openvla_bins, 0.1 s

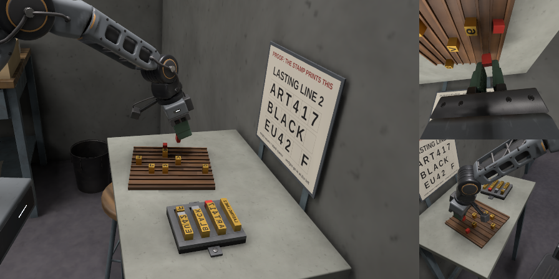R -73 -22 978, 27 81 52, -31 -44 84, 15. Camera 1369, 8 -89 -45

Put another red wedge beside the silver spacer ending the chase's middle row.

130 132 120 127 114 126 0
